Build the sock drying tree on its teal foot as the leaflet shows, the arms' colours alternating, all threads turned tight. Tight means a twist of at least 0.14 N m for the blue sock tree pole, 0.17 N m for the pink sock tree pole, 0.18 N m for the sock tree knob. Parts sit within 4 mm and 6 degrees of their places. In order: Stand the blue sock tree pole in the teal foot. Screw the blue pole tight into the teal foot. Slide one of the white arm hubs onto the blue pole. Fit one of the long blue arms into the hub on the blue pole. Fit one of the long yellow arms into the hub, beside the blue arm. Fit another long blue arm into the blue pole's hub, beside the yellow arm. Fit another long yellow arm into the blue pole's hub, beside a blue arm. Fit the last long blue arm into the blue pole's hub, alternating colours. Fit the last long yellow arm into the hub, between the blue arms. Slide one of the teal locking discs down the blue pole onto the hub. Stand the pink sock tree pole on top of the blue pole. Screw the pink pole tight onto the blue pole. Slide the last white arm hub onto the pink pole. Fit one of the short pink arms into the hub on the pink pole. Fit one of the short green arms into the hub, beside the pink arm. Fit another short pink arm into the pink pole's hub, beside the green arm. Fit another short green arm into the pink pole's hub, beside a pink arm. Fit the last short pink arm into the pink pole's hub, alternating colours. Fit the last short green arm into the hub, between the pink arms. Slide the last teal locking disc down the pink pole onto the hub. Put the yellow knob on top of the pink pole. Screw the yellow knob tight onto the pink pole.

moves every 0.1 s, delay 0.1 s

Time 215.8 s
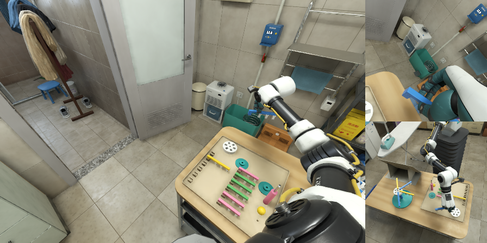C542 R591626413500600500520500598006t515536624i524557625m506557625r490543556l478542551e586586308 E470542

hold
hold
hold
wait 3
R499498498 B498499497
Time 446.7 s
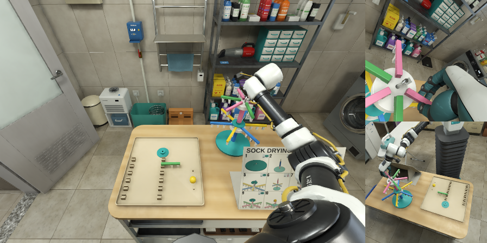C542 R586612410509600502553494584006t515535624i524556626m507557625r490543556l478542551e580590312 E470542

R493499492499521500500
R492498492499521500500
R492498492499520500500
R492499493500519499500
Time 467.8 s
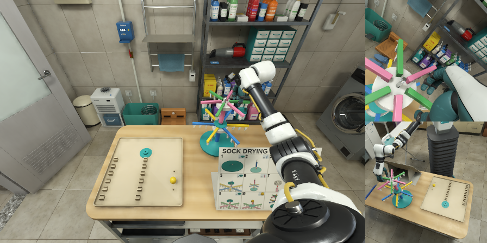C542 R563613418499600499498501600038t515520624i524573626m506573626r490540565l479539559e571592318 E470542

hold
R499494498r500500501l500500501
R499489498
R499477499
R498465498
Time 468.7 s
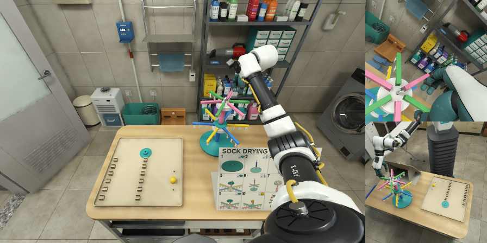C542 R558597414500600500502500600038t515520624i524573626m506573626r490540566l478539560e569589321 E470542

R460485475500506500500
R469490480500505500500
R482494488
R492496494
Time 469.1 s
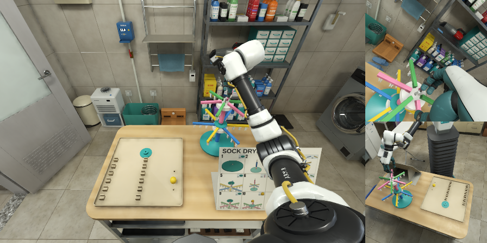C542 R544592406500600500509500600038t515520624i524573626m506573626r490540566l478539560e563594322 E470542

hold
hold
hold
hold
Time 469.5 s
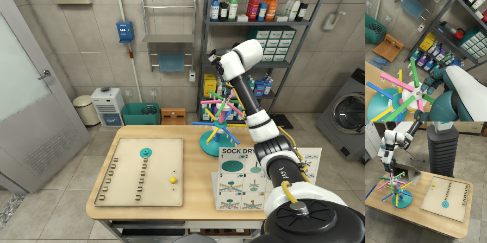C542 R543592405500600500509500600038t515520624i524573626m506573626r490540566l478539560e561594322 E470542

hold
R498498499
hold
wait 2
B501501502
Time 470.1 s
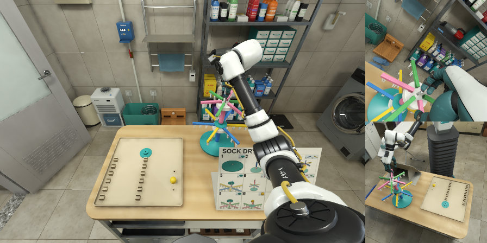C542 R543592406500600500509500600038t515520624i524573626m506573626r490540566l478539560e561595322 E470542

B503504512
B507509528
B512515544
B516519556
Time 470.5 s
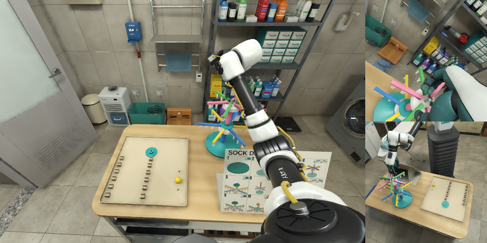C542 R542592406499600500509500600038t515520624i524573626m506573626r490540566l478539560e561595322 E470542

B518523566
B519525571
B519524570
B517523566
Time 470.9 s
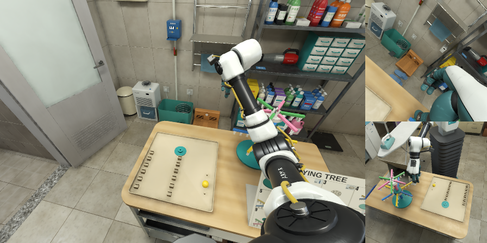C542 R543592405500600500509500600038t515520624i524573626m506573626r490540566l478539560e564595320 E470542

B515520559
B512515545
B509510530
B504505514
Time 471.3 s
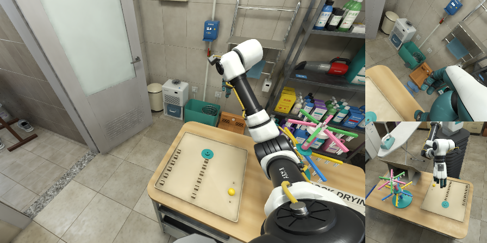C542 R544592405500600500509500600038t515520624i524573626m506573626r490540566l478539560e564594321 E470542

R502499498
hold
hold
hold
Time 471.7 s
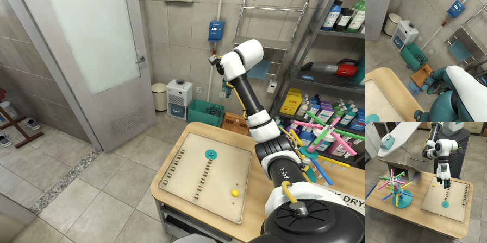C542 R544592405500600500509500600038t515520624i524573626m506573626r490540566l478539560e561594322 E470542

hold
hold
hold
hold
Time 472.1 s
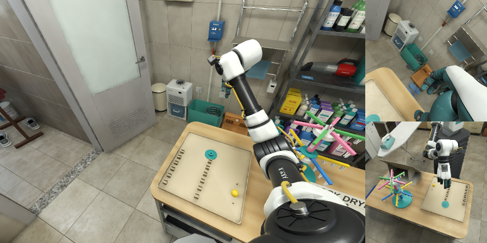C542 R543592406500600500509500600038t515520624i524573626m506573626r490540566l478539560e561595322 E470542

hold
R499491498
R498488497500499500500
R496509495500498500500
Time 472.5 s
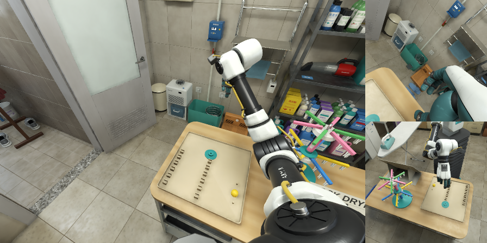C542 R543591405500600500509500600038t515520624i524573626m506573626r490540566l478539560e560594323 E470542

R495538492500497500500
R495558491500496500500
R496561491500496500500
R495561491500496500500
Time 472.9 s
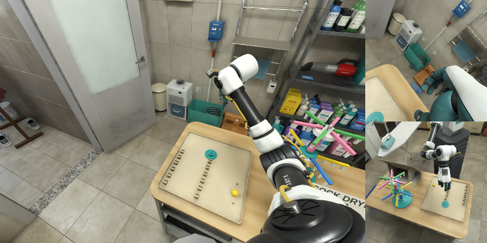C542 R542605403500600500505500600038t515520624i524573626m506573626r490540566l478539560e565599317 E470542

R494560491500496500500
R494561491501495500500
R495560491501496500500
R495561491500496500500
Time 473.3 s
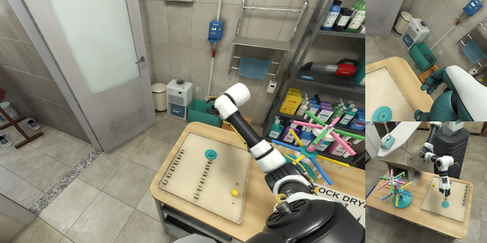C542 R540629400500600500499500600038t515520624i524573626m506573626r490540566l478539560e569607307 E470542

R495560492500496500500
R495561492500496500500
R495560492501496500500
R495550493501497500500
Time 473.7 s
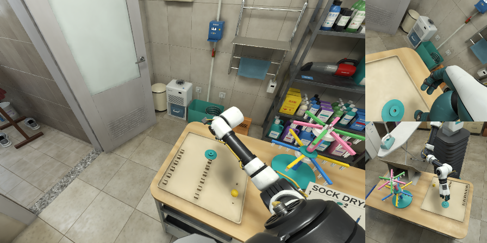C542 R538657397500600500493501600038t515520624i524573626m506573626r490540566l478539560e563618297 E470542

R496537494501497500500
R498520496
hold
hold
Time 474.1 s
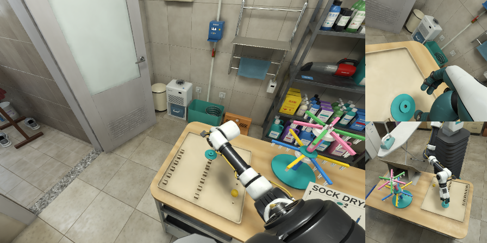C542 R537667396500600500490500600038t515520624i524573626m506573626r490540566l478539560e561621294 E470542

R499498499
hold
R499507500
R499522501
R498533500499501500500
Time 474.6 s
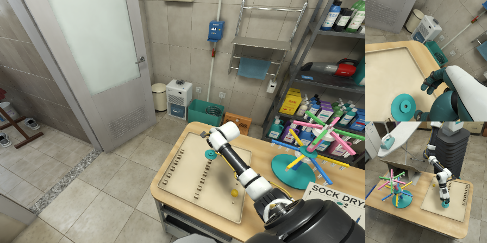C542 R537669396500600500490500600038t515520624i524573626m506573626r490540566l478539560e560621294 E470542

R498533500
R499523500
R500511499
hold
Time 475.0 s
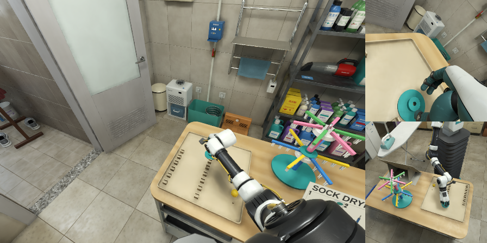C542 R537681396500600499491501600038t515520624i524573626m506573626r490540566l478539560e554623294 E470542

hold
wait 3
R500498500
hold
R500498500
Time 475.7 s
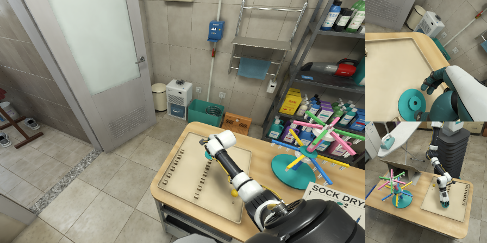C542 R537681396500600499491501600038t515520624i524573626m506573626r490540566l478539560e554623294 E470542

hold
hold
R499510499
R499521499
R499524499
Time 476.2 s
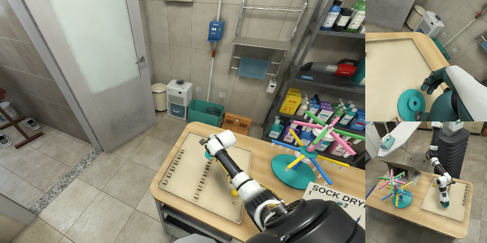C542 R537682397500600499491501600038t515520624i524573626m506573626r490540566l478539560e553623294 E470542

R499517500
R500508499
hold
hold
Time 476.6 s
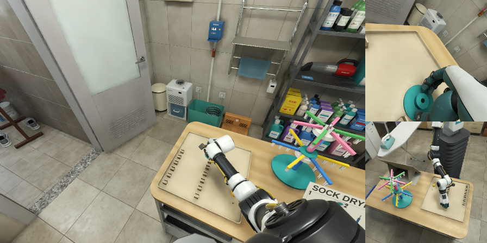C542 R537690397500600499491501600038t515520624i524573626m506573625r490540566l478539560e550624295 E470542

hold
Rt500505500i500494500m500495500
hold
Rt500504500i500494500m500495500
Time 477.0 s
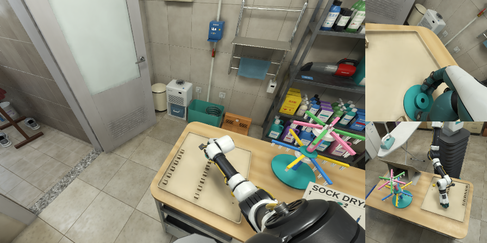C542 R537690397500600500491500600032t515523624i524570626m506570625r490540566l478539560e550624295 E470542

R499500499t500504500i500493500m500495500
Rt500499500i500493500m500495500
Ri499493500m500494500
Ri499497499m500494500
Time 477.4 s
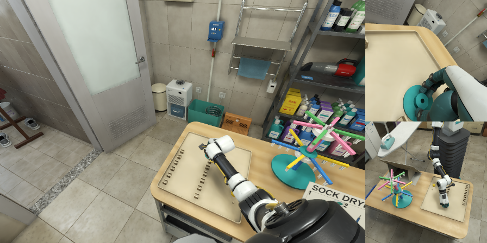C542 R537689397500600500491500600026t515523624i524565626m506564626r490540566l478539560e550624295 E470542

Rm500494500
Rt500506499i500495499m500499499
Rt501514497i499492498m500498498r500500498l501501498
Rt501520495i499490497m499495496r500500497
Ri498490497m499493497r500500497l501500497
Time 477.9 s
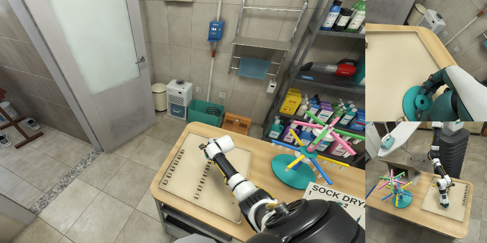C542 R537690397500600500491500600024t515523624i524562626m507561625r490540565l479539559e550624295 E470542

Rt502518496r500500497l500500497
Rr500500497
Rr500500497l500500498
Ri499489497r500500497l500501498
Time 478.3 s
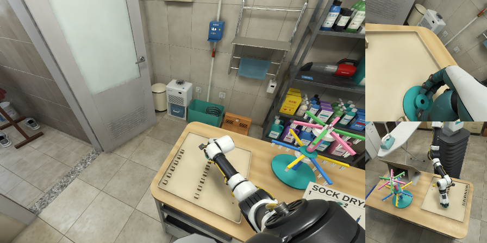C542 R537690397500600500491500600022t514524624i524562626m506561625r490540561l479540555e550624295 E470542

hold
Rr500501497l500501498
hold
hold
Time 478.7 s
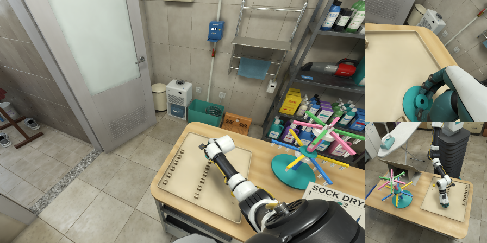C542 R537690397500600500491500600022t515524624i525562626m506561625r490541558l478541553e550624295 E470542

R499498498r499501499l500501498
R499493498
R499485499
R500468500r500502499
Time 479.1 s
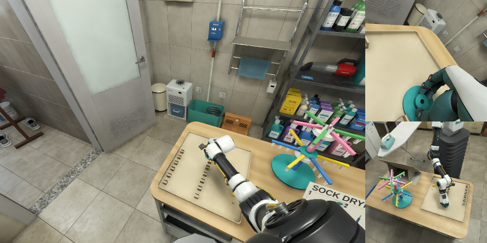C542 R537689396500600500491500600022t515524624i525562626m506561625r490542556l478542551e550624294 E470542

R500452500
R500440500
R500437500
R502435502500501500500
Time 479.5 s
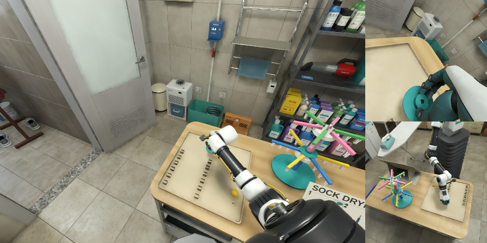C542 R537671397500600500491500600022t515524624i525562626m506561625r490543556l478542550e557622294 E470542

R504435504500502500500
R508436508500504500500
R512436512500505500500
R516440516499507500500
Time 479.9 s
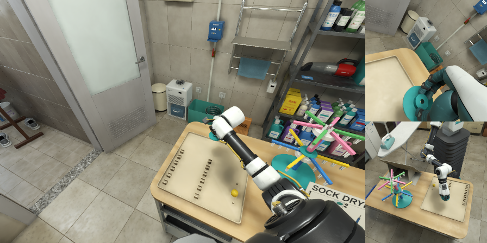C542 R540647399500600500495500600022t515524624i525562626m506561625r490543556l478542550e566615298 E470542

R519442518499509500500
R520442520500510500500
R521443520500510500500
R521443520500510500500
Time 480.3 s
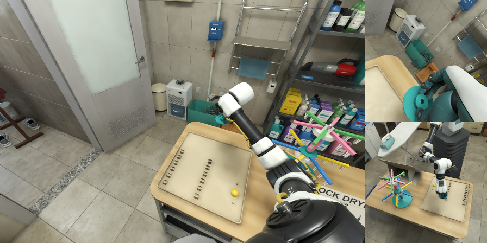C542 R547625406500600500507500600022t515524624i525562626m506561625r490543556l478542550e569605308 E470542

R521443520500510500500
R521443520500510499500
R521444520500510499500
R518452517500508499500
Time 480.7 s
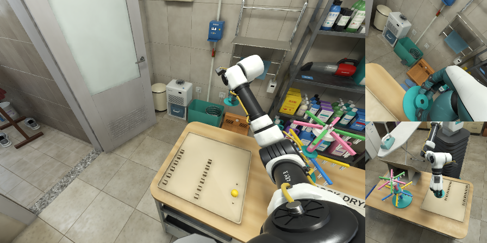C542 R556604414500600499520501598022t515524624i525562626m506561625r490543556l478542550e565596319 E470542

R514460513501506500500
R508476506501504500500
hold
hold
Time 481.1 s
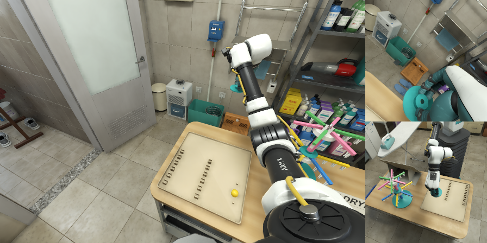C542 R561591419499600500527500596022t515524624i525562626m506561625r490543556l478542550e557587328 E470542

R499499498500500499500t503518495i497489496m500494498
hold
hold
hold
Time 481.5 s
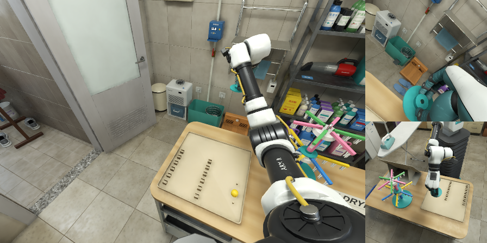C542 R561591419500600500528500596022t515525624i524562626m506561625r490543556l478542550e557587328 E470542

hold
hold
R500497498
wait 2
R500498498 B499499496
B496496485
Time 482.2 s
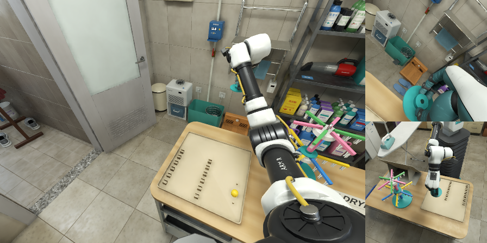C542 R561591419500600500528500596022t515525624i524562626m506561625r490543556l478542550e557587328 E470542

B491491469
B486487454
B481483442
B479481434
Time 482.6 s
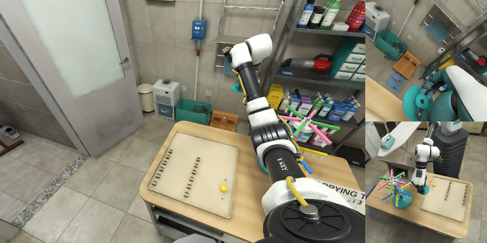C542 R562591418500600500528500596022t515525624i524562626m506561625r490543556l478542550e559587327 E470542

B478480429
B478481429
B480482435
R495497498 B482484443
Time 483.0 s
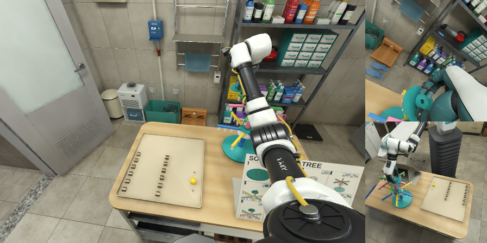C542 R561591419500600500528500596022t515525624i524562626m506561625r490543556l478542550e552587330 E470542

B487488456
Rt501518495 B492492472
B496496487
hold
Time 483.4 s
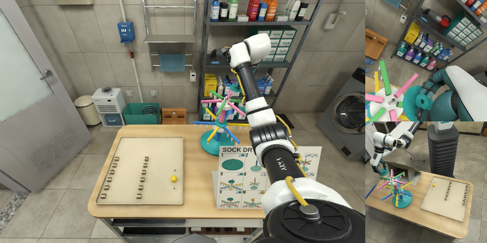C542 R560591419500600500528500596022t515525624i524562626m506561625r490543556l478542550e554587329 E470542

hold
hold
hold
hold
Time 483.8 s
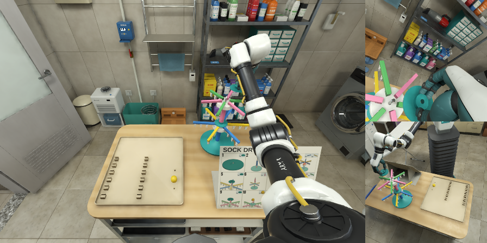C542 R561591419500600500528500596022t514525624i524562626m506561625r490543556l478542550e557587328 E470542

hold
hold
hold
hold
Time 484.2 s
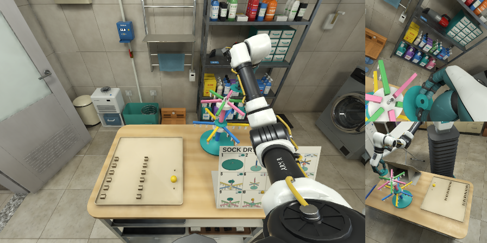C542 R561591419500600500528500596022t514525624i524562626m506561625r490543556l478542550e557587328 E470542

hold
hold
R491501499501500501500
R481504499502500502500
R472511500502499503500
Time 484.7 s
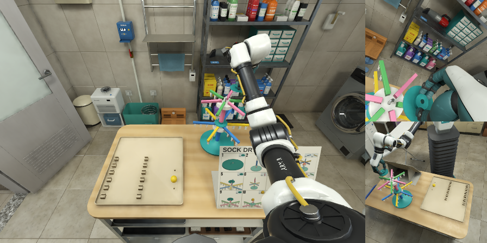C542 R559592419499600500528500596022t514525624i524562626m506561625r490543556l478542550e555588328 E470542

R471516500502499503500
R480517499501499503500
R492514499
R500507498
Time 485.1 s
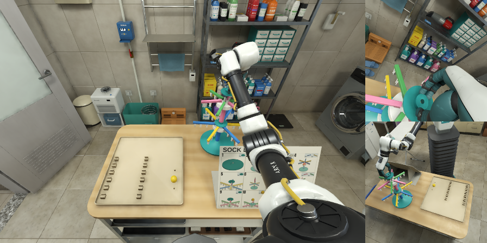C542 R550598420496600502527499596022t514525624i524562626m506561625r490543556l478542550e553592327 E470542

hold
hold
hold
hold
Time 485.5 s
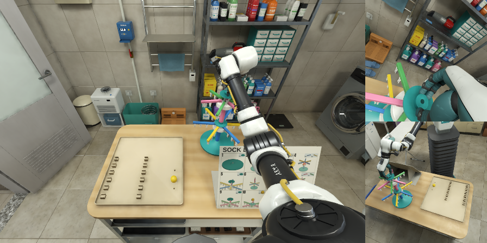C542 R550600420495600502527499596022t514525624i524562626m506561625r490543556l478542550e553593326 E470542

hold
R499502499
R498506500
R498509499
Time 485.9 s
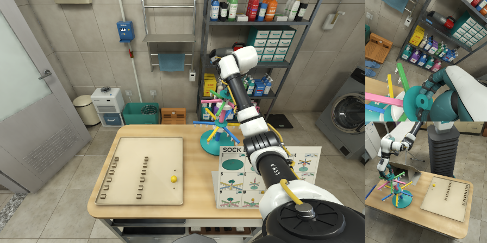C542 R550600420495600502527499596022t514525624i524562626m506561625r490543556l478542550e553594326 E470542

R499509499
hold
R500501498
hold
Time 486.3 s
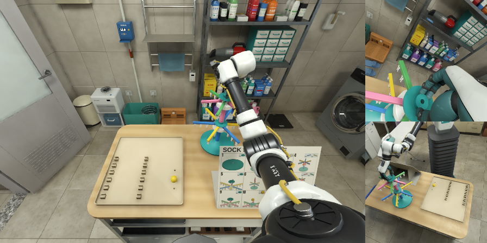C542 R550604420495600502527499596022t514525624i524562626m506561625r490543556l478542550e553595325 E470542

hold
hold
R499501498
R499505498
R499507498
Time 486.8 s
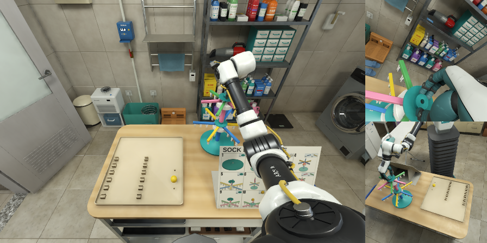C542 R550604420495600502527499596022t514525624i524562626m506561625r490543556l478542550e554595325 E470542

R499505499
R499502499
hold
hold
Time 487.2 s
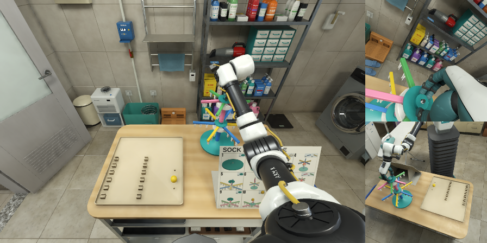C542 R549607420495600502527499596022t514525624i524562626m506561625r490543556l478542550e554596324 E470542

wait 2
Rt502511498i499493498m500496499
Rt500502500i500499500m500499500
Rt500498500i500502500m500502500
Rt500497500i500504500m500504500
